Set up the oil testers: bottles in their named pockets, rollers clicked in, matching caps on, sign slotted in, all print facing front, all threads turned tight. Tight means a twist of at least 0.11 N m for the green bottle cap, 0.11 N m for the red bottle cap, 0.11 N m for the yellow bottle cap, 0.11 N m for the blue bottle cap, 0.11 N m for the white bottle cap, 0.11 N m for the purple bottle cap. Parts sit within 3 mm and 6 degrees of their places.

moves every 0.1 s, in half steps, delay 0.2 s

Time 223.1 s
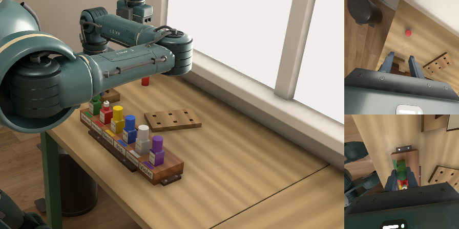C530 R456654541500600500580500560025e506596484 L477638604499600501578501438040e403579595

R499504502502622501500
R499504502502622501500
R499504502500624500500e502498501
R499504502500624500500
R499504502500620500500
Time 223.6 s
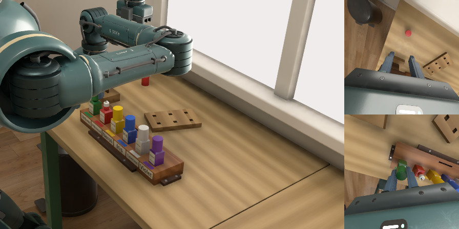C530 R455654541500600500591500458025e506596484 L477638604499600501578501438040e403579595

R501504503500622500500
R501504503500622500500
R501504503500622500500
R500504500500616500510
R500504500500576500508
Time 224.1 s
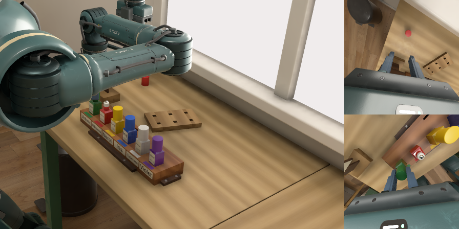C530 R455654541500600500506500400025e506596484 L477638604499600501578501438040e403579595

hold
hold
R500498500500492500500
R500498500500454500500
R500500500500414500500
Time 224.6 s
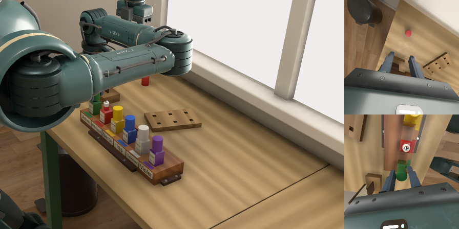C530 R455655541500600500453500412033e506596484 L477639604499600501578501438040e403579595

R500500500502390501500
R500500500502386501500
R500500500502386501500
R500500500500384500500
R500500500500384500500
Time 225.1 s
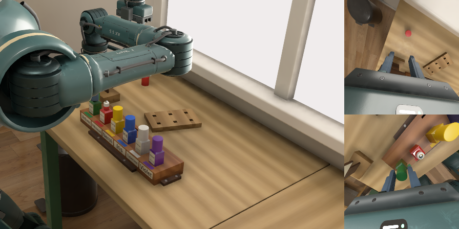C530 R455655541499600501521501402033e506596484 L477638604499600501578501438040e403579595

R500500500502386501500
R500500500502384501500
R500500500503386499500
R500500500501386498500
R500500500500386500500
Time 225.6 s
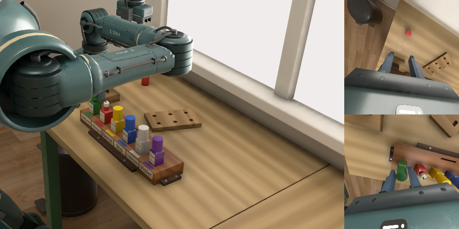C530 R455655541499600500595501468033e506596484 L477638604499600501578501438040e403579595

R500498500500384500500
R500498500502384501500
R500500500502386501500
R500500500502386501500
R500500500500384500500
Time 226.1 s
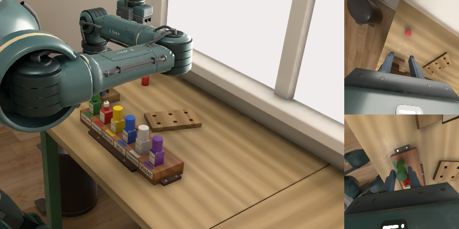C530 R455654541500600500577500564033e506596484 L477639604499600501578501438040e403579595

R500500500500384500500
R500500500500384500500
R500500500502386501500
R500500500502386501500
R500500500500384500500
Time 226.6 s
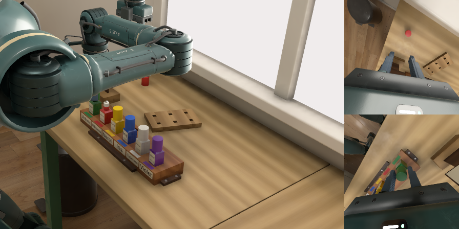C530 R455654541500600500485500599033e506596484 L477639604499600501578501438040e403579595

R500500500500384500500
R500500500500392500467
R500500500502430501500
hold
R500500500500496500500
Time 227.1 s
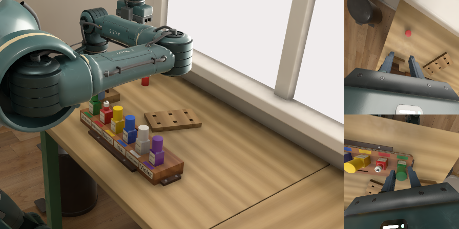C530 R455654541500600500408500540033e506596484 L477639604499600501578501438040e403579595

hold
hold
hold
hold
hold
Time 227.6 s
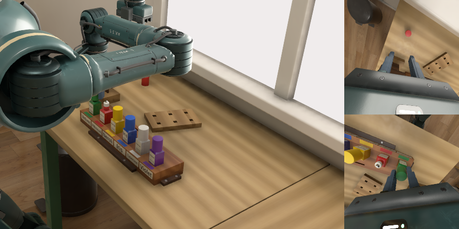C530 R455654541500600500404499529026e506596484 L477639604499600501578501438040e403579595

hold
R499500502500546500500
R499500502500592500500
R499500502500614500500
R500500500500612500500
R500500500500614500500
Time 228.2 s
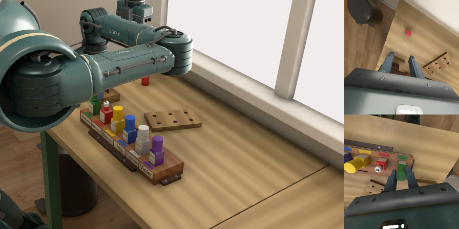C530 R455654541500600500418500557025e506596484 L477638604499600501578501438040e403579595

R500500500500614500500
R499500502500614500500
R500500500500616500500
R500500500500616500500
R500500500499616502500
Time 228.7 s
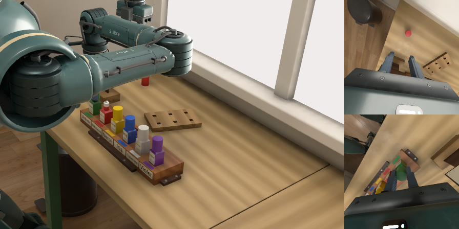C530 R455654541500600500505500600025e506596484 L477639604499600501578501438040e403579595

R500500500499614502500
R497500501500616500500
R497500501500614500500e499494502
R497500501499614502500
R497500501499614502500
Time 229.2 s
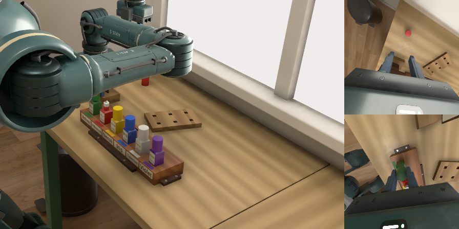C530 R456655541500600500588500547025e506596484 L477639604499600501578501438040e403579595

R497500501499614502500
R497500501500616500500
R497500501500616500500
R497500501501614503500
R497500501501616503500
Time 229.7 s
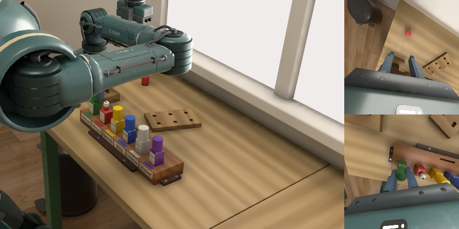C530 R456655541500600500586500450025e506596485 L477639604499600501578501438040e403579595

R497500501499616502500
R497500501500614500500
R497500501500614500500
R497500501502608501510
R499500502501570503508
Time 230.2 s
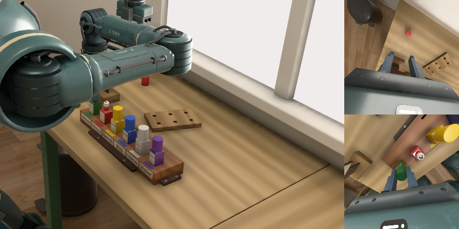C530 R456655541500600500502500400025e506596485 L477639604499600501578501438040e403579595

hold
hold
R500500500500492500500
R500500500500454500500
R500500500500414500500
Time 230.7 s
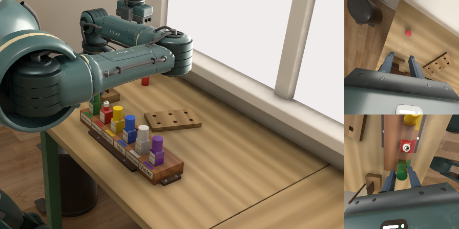C530 R455655541499600500452500412033e506596484 L477639604499600501578501438040e403579595

R500500500502392501500
R500500500502384501500
R500500500503384499500
R500500500501384498500
R500500500500384500500
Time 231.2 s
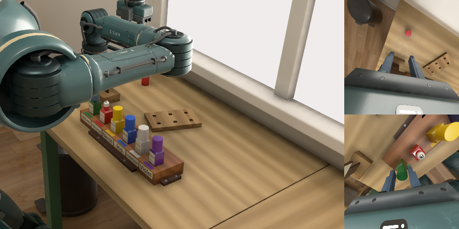C530 R455655541499600500521500402033e506596484 L477639604499600501578501438040e403579595

R500500500500386500500
R500500500502386501500
R500500500502384501500
R500500500502384501500
R500500500500386500500
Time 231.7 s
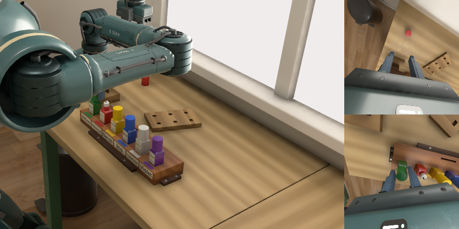C530 R455655541500600500594500467033e506596485 L477639604499600501578501438040e403579595

R500500500500384500500
R500500500502386501500
R500500500502386501500
R500500500502386501500
R500500500500386500500
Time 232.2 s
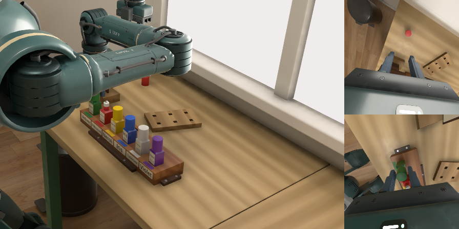C530 R455655541500600500577500564033e506596484 L477639604499600501578501438040e403579595

R500500500500386500500
R500500500502384501500
R500500500502386501500
R500500500502386501500
R500500500501386498500
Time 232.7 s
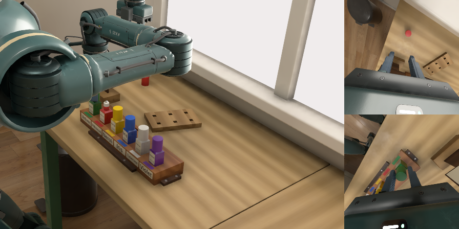C530 R455655541499600500485500599033e506596484 L477639604499600501578501438040e403579595

R500500500501384498500
R500500500500392500467
R500500500500430500500
hold
hold
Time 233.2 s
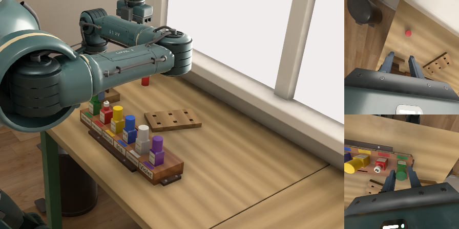C530 R455655541500600500409500540032e506596484 L477639604499600501578501438040e403579595

R500500500500508500500
R500500500500546500500
R500502500499586502500
R500502500500608500500
R500502500500614500500
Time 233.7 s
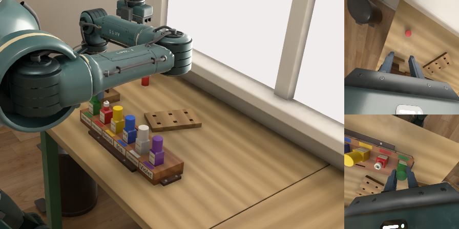C530 R455655541500600500409500541025e506596485 L477639604499600501578501438040e403579595

R500502500500614500500
R500502500499616502500
R497502501499614502500
R497502501500616500500
R497502501500616500500
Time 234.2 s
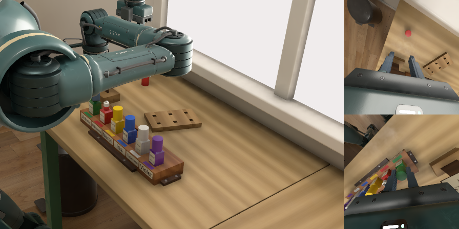C530 R456655541500600500484500599025e506596484 L477638604499600501578501438040e403579595

R497502501499614502500
R497502501499616502500
R497502501499614502500e503496499
R497502501499614502500
R497502501499614502500
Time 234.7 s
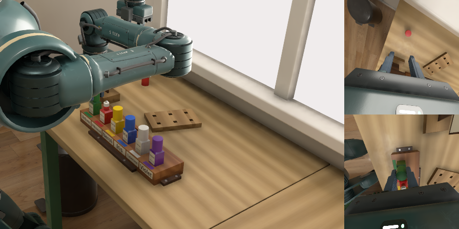C530 R456655541500600500577500564025e506597484 L477639604499600501578501438040e403579595

R497502501500614500500
R497502501500616500500
R497502501502614501500
R499502502501614503500
R499502502501616503500
